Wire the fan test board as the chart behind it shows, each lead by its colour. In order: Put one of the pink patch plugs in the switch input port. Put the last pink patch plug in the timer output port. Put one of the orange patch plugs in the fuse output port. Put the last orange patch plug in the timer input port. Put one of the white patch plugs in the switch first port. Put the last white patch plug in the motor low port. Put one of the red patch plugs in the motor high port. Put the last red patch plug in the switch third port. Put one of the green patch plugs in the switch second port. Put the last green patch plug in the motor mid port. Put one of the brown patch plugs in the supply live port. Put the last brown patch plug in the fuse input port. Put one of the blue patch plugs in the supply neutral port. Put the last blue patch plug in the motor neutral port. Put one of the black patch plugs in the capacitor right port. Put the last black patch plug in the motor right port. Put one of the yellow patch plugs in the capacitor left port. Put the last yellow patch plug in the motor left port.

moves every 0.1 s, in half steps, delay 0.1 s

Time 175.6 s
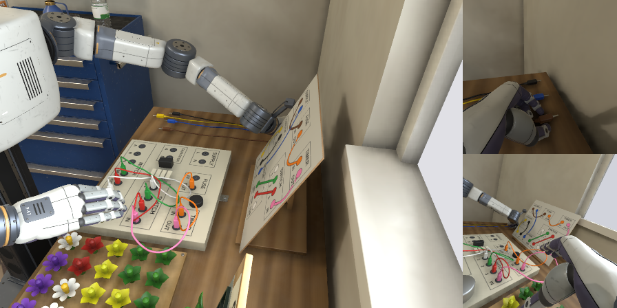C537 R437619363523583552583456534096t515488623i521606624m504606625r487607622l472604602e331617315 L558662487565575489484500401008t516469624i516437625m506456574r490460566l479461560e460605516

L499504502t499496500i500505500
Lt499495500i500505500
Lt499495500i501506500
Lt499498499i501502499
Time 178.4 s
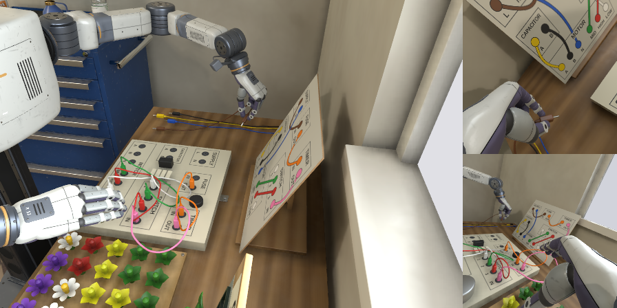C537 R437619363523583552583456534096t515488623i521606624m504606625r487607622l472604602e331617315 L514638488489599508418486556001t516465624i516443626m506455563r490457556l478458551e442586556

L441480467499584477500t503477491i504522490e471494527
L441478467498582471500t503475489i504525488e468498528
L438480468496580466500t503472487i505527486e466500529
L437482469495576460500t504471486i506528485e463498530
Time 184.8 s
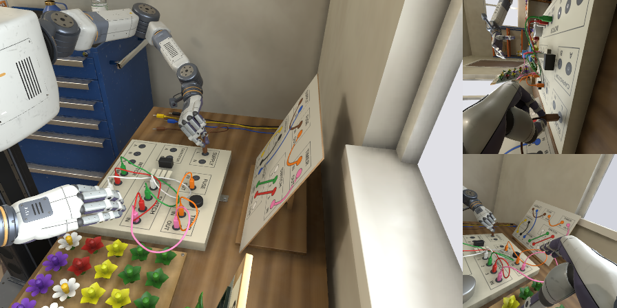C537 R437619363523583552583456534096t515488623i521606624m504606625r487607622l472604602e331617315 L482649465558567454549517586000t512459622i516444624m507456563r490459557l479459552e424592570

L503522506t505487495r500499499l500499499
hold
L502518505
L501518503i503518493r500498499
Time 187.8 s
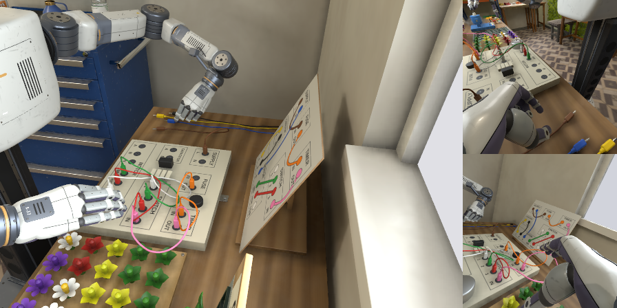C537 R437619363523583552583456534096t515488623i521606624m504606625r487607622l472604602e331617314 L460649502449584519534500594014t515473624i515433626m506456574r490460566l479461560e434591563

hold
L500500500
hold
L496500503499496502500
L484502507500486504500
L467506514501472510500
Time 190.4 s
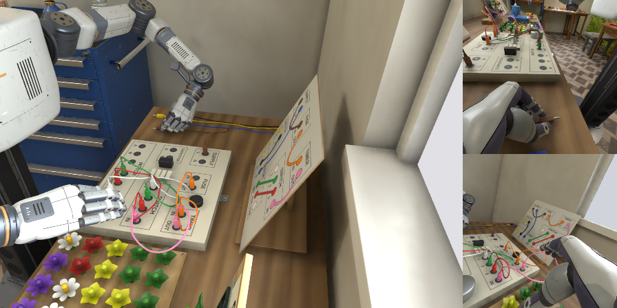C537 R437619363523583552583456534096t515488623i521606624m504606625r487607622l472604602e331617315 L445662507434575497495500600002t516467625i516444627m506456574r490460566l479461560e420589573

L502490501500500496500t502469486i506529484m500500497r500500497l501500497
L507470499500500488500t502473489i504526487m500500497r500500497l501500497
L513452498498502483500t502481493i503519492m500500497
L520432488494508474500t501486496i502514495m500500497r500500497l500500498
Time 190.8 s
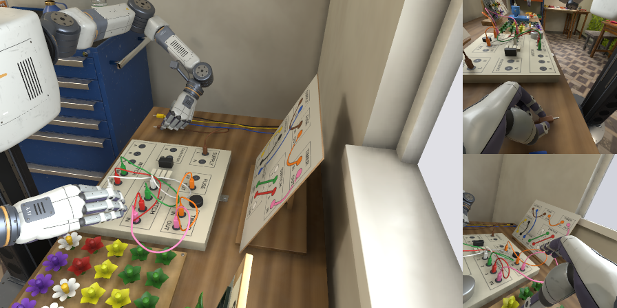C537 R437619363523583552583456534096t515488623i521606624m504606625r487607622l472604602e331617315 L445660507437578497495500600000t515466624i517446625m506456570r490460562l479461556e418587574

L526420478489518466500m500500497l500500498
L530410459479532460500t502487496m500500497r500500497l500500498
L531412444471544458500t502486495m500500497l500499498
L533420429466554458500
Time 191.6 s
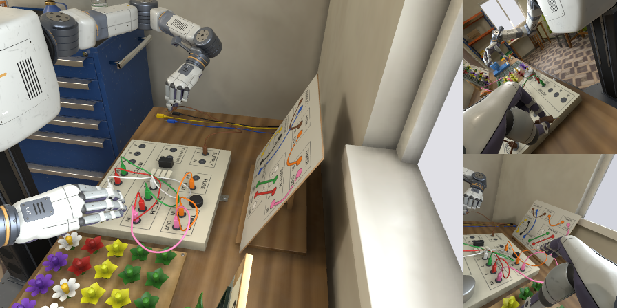C537 R437619363523583552583456534096t515488623i521606624m504606625r487607622l472604602e331617315 L458631486480597484551524582002t516466624i516445626m506455563r490459557l479460552e427586569

L543480398454562460500t503477491i505523489l500499499e582520427
L543482398451560461500t503474489i505525487r500498499
L542478400450560463500t502481493i504518492
L543476403449558464500t501486496i502514495
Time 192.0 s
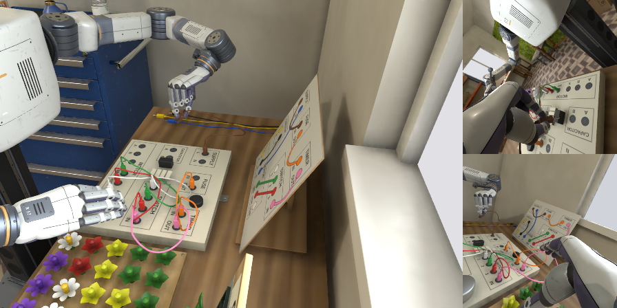C537 R437619363522583552583456534096t515488623i521606624m504606625r487607622l472604602e331617314 L467625464493591458587526543001t516466624i516446626m507455563r490458556l478458551e444590554

L542476404451556465500
L537488418455550470500
L531504433464542475500i503515494e535514426
L521536454473528483500
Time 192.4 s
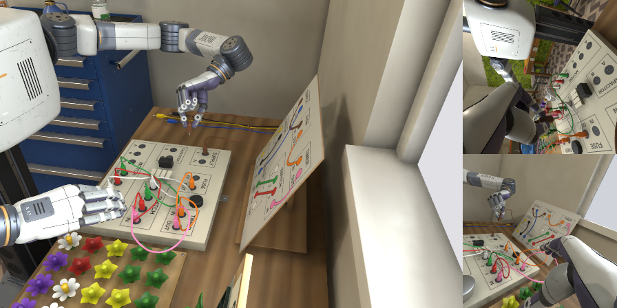C537 R437619363522583552583456534096t515488623i521606624m504606625r487607622l472604602e331617314 L475620444491573433599511499002t516466624i516445626m507455563r490457556l478458551e456596536

L513560473484516488500
L506584490
L502588497498502499500e495532493
L499582502
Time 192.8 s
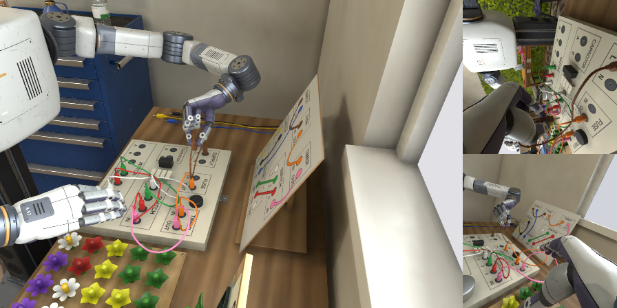C537 R437619363523583552583456534096t515488623i521606624m504606625r487607622l472604602e331617315 L478631437486565425599501483002t516467624i517445626m507455563r490457556l478458551e458601527

L499566502
L500542500
L500526500
L500510500
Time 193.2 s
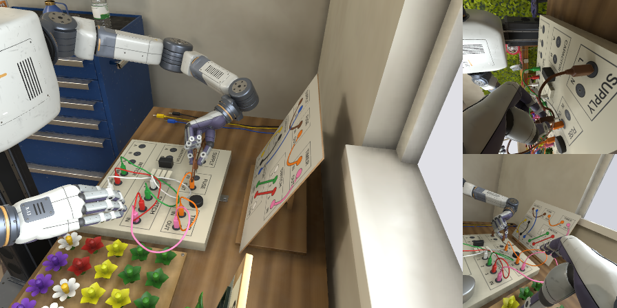C537 R437619363523583552583456534096t515488623i521606624m504606625r487607622l472604602e331617314 L478645437486564425599502483002t516467624i517445626m507455563r490457556l478458551e457607526

Lt502485495
L500500500
hold
hold
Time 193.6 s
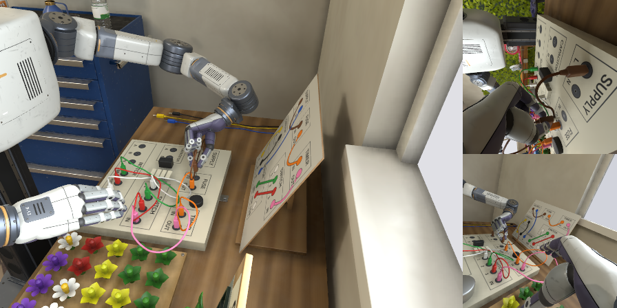C537 R437619363523583552583456534096t515488623i521606624m504606625r487607622l472604602e331617314 L478646437486565425599502483002t516467624i517445626m507455563r490457556l478458551e457607526

L500504500504500500500
L501508498506500501500
L501510498
L500510500
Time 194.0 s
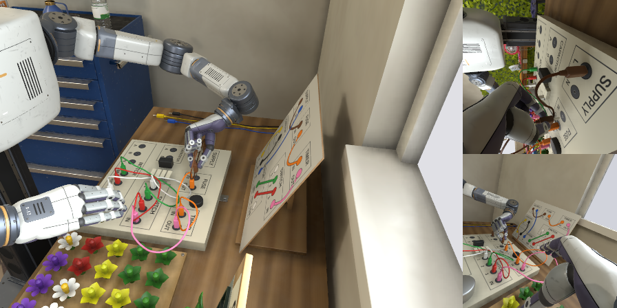C537 R437619363523583552583456534096t515488623i521606624m504606625r487607622l472604602e331617314 L478647437486566426599502483002t516467624i517445626m507455563r490457556l478458551e457607525

L500512500
L500510500
L500506500
Lt504484495i502516494
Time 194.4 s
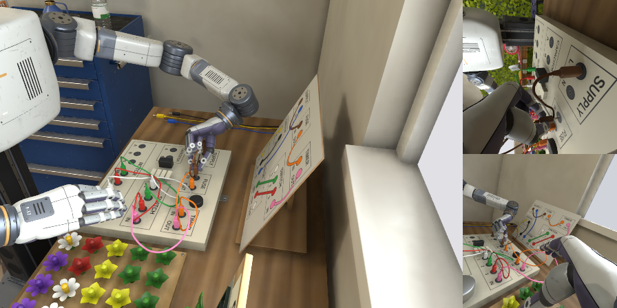C537 R437619363523583552583456534096t515488623i521606624m504606625r487607622l472604602e331617315 L478649437486566427599503483002t516466624i517445626m507455563r490457556l478458551e457608525

Lt504481493i502519492
Lt505478492i503522490
Lt505476490i503525488
Lt505473488i504528485
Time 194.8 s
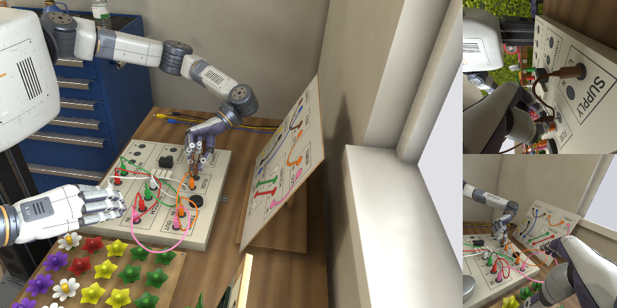C537 R437619363523583552583456534096t515488623i521606624m504606625r487607622l472604602e331617315 L478649437486566427599503483001t516466624i518445626m507455563r490457556l478458551e457608525

L501502498t505471487i505530484
L501496498501500503500
L501490498500500509500
L503484499497500517500t504473489i505526487
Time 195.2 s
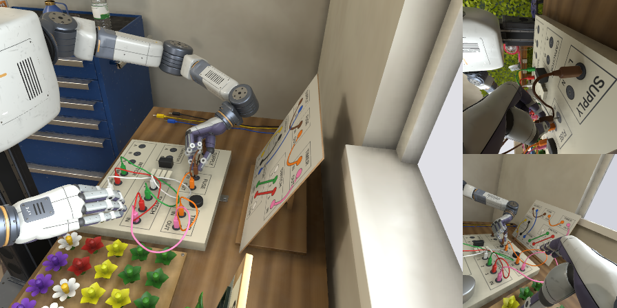C537 R437619363523583552583456534096t515488623i521606624m504606625r487607622l472604602e331617315 L478649437485567427599503483001t517466624i516445626m507455563r490457556l478458551e457608525

L502486501497500517500t502481493i503519492r500499499
Lt501487496i502514495
hold
Li501515494
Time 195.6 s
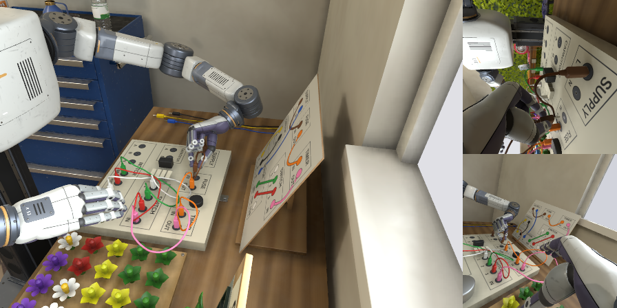C537 R437619363523583552583456534096t515488623i521606624m504606625r487607622l472604602e331617314 L479646437479564426598512483001t518466624i518445626m507455563r490456555l478458550e457609523

Lt501486495
hold
hold
hold
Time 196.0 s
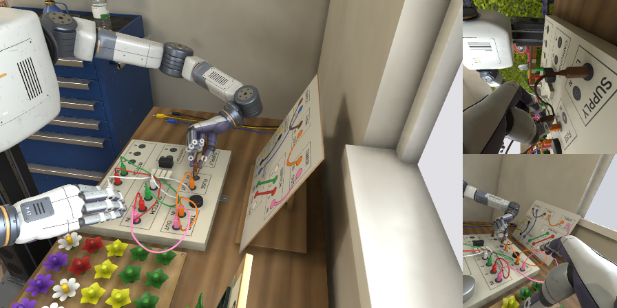C537 R437619363523583552583456534096t515488623i521606624m504606625r487607622l472604602e331617314 L478646437479564426598512483002t518466624i517445626m507455563r490456555l478458550e457609523

L500498500500500491500
L500498500500500484500e500482516
L498498499500500479500
L497500501501500482500
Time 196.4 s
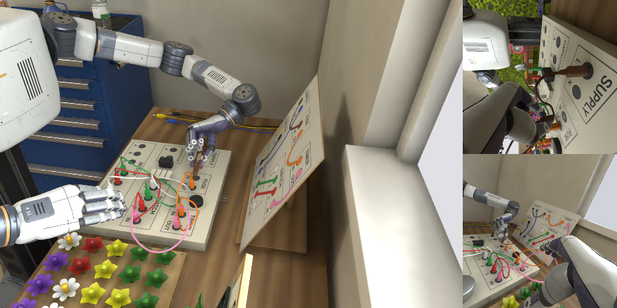C537 R437619363523583552583456534096t515488623i521606624m504606625r487607622l472604602e331617315 L479646437483565426598507483002t518466624i517445626m507455563r490456555l478458550e457607524

L497500501500500488500
hold
hold
hold
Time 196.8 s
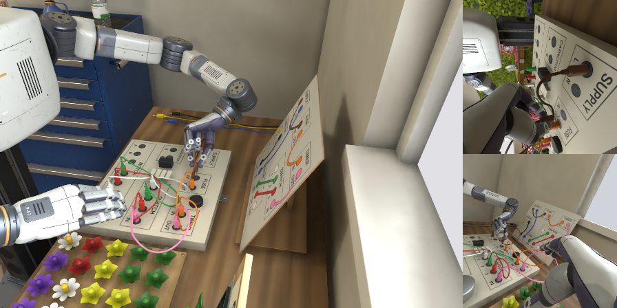C537 R437619363523583552583456534096t515488623i521606624m504606625r487607622l472604602e331617315 L478646437489566426599498483002t518466624i517445626m507455563r490456555l478458550e457606527

L500500500495498504500
L502502501491498509500
L502504501488498514500
L500504500488500514500
L500504500
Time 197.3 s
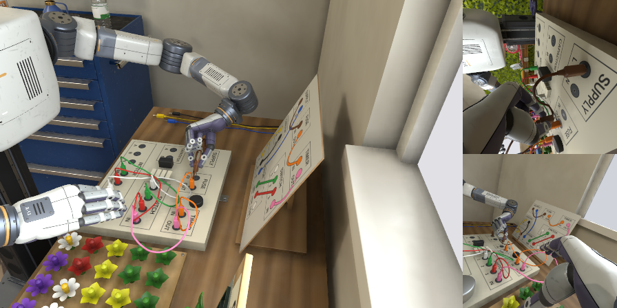C537 R437619363523583552583456534096t515488623i521606624m504606625r487607622l472604602e331617315 L479646437486562422599503485002t518466624i517445626m507455563r490456555l478458550e456608527

L500506500
L501508498
L500510500
L500510500
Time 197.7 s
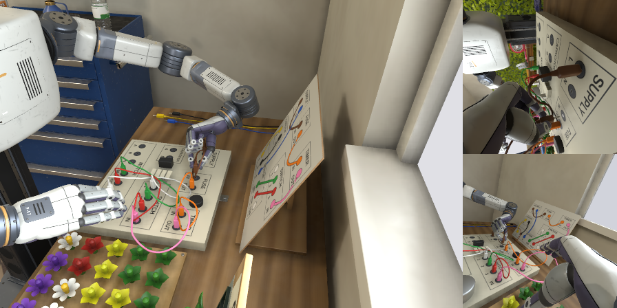C537 R437619363523583552583456534096t515488623i521606624m504606625r487607622l472604602e331617315 L478647437484558420599506484002t518466624i517445626m507455563r490456555l478458550e456609526

L500510500
hold
Lt499486496i502516494
hold
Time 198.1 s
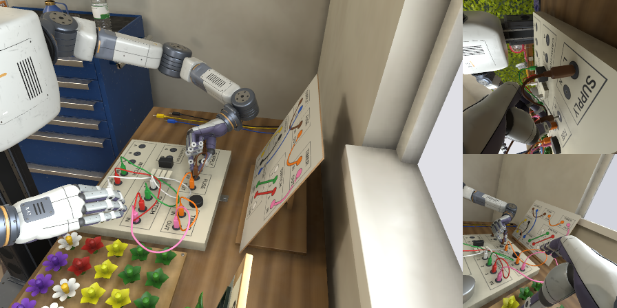C537 R437619363523583552583456534096t515488623i521606624m504606625r487607622l472604602e331617315 L478649437484558420599506484002t518466624i517445626m507455563r490456555l478458550e456610526

hold
hold
hold
L500506500501500503500
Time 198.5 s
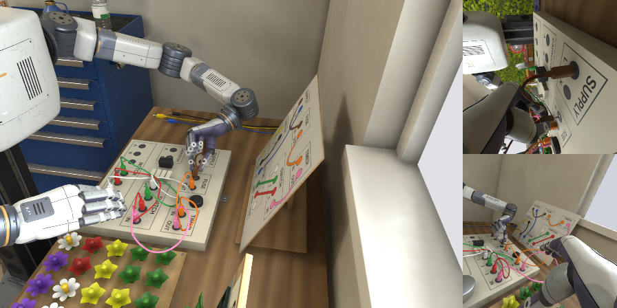C537 R437619363523583552583456534096t515488623i521606624m504606625r487607622l472604602e331617315 L478649437484559421599506484002t517467624i518445626m507455563r490456555l478458550e456610526

L500510500500500504500
L502514501501500510500
L503514499501500514500t501482494i502519492
L503516499504500518500t501479492i502522490
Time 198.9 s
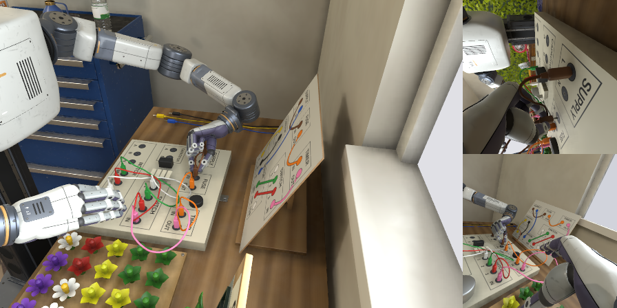C537 R437619363523583552583456534096t515488623i521606624m504606625r487607622l472604602e331617315 L478650437481558421598510484002t515466624i518445626m507455563r490456555l478458550e456611525

L502516497505500516500t503476491i504525488
L501514498503500511500t505473489i506528486
Lt505471488i505531484
Lt506470487i506532483
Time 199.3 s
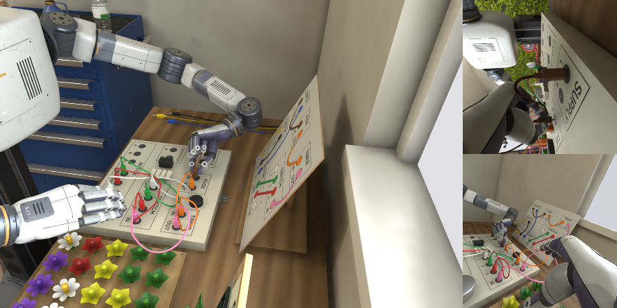C537 R437619363523583552583456534096t515488623i521606624m504606625r487607622l472604602e331617315 L479652437476557421597520484000t512465624i516445626m507455563r490456555l478458550e456613521

hold
Lt507470487
Lt506472488i506529485m500500501r500501501l500500501
L500502500t505484495i503515493m500500502r499500503
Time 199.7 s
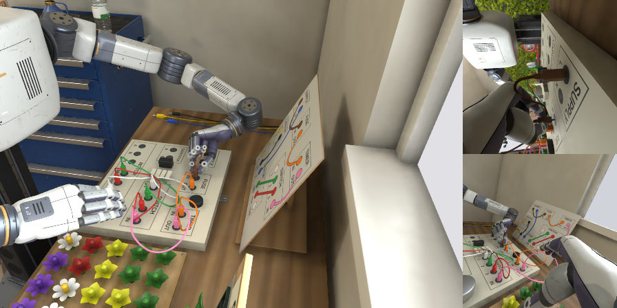C537 R437619363523583552583456534096t515488623i521606624m504606625r487607622l472604602e331617315 L479652437476557421597520484000t512465624i516445626m507455563r490456555l478458550e456613521

L501496498504500497500t504499499i500498498m500501506r500502505l501502504
L502488497509500496500t503504500i499492499m500501510r500502506l501502505
L502480492515502494500t503505501i498493500
L500474491516502495500i498494500
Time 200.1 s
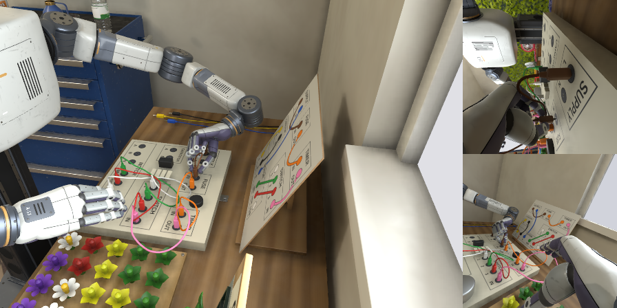C537 R437619363523583552583456534096t515488623i521606624m504606625r487607622l472604602e331617315 L479650437477561424597519485005t515467624i516440625m507456571r490459561l479460555e457612521

L499478490514504496500t500497499i500502499r500501504l500501504e512472491
L500486496511502497500t501487497i502512497m500500499r500501502l500500502e511478492
L502494497508502498500t499495500i500503501m500500501r500500503l500500503
L500500500i500500501
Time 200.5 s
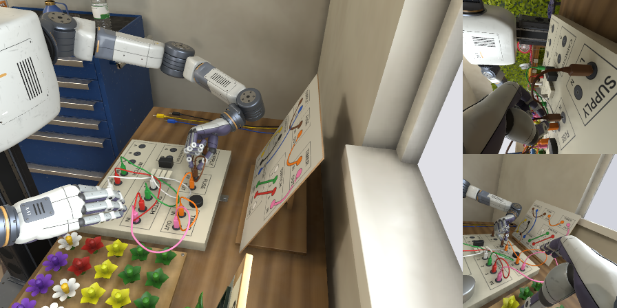C537 R437619363523583552583456534096t515488623i521606624m504606625r487607622l472604602e331617315 L479647436477568430597517485000t516462623i516444624m507456573r490460565l478461558e459607519

L500504500t499500500i500500501r500500501
Lt501490497i502511497m500500498r500500498l501500498
L500504500t502482493i503517493m500500497r500500497
L500504500t502485495i502514494m500500497r500500497l501500497
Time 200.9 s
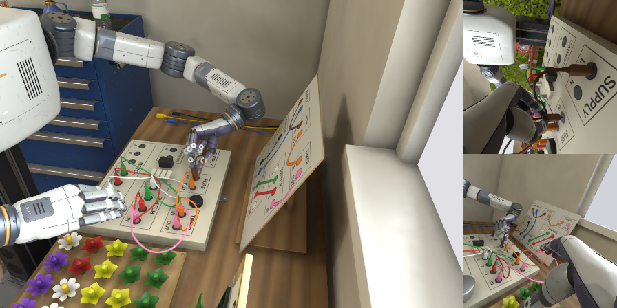C537 R437619363523583552583456534096t515488623i521606624m504606625r487607622l472604602e331617315 L479647436477569431597517485000t515461623i516445625m507456573r490460565l479461559e459607519

L502508501t502492498i501508497m500500497r500500497l501500497
L502510501t502491497i501509497m500500497r500500497
L502514501t503489496i502511496m500500497r500500497l500500498
L502516501t503487495i502514494m500500497r500500497l500500498
